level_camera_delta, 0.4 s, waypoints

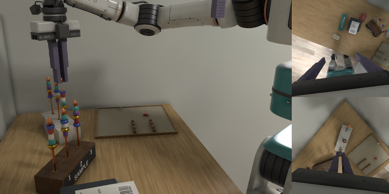R -253 217 817, 0 100 0, 69 0 72, 12. L 162 13 422, 0 100 0, -66 0 75, 128. Base. Camera 416, 0 32 95, 100 0 0

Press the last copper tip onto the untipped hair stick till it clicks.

R502513496500500500488 L501499499500500500500 B500500500
